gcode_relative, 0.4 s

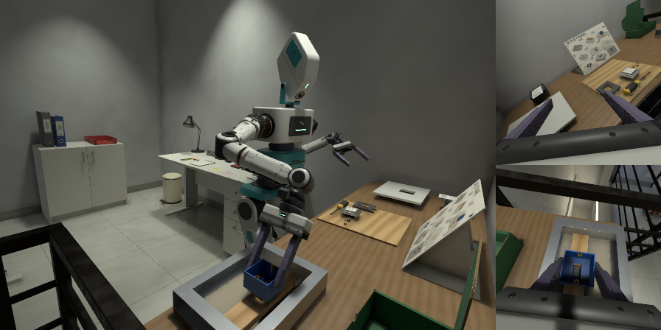R 474 -663 894, 1 -56 -83, -100 -2 0, 73. L 309 406 1014, 85 -33 -42, -45 -86 -23, 128. Base. Camera 797 -1096 1296, -65 72 -23, 73 68 4

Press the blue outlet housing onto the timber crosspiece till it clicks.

T1 G91 G1 X0.3 Y0.4 Z-9.3 A0.0 B0.0 C0.0 S63.0
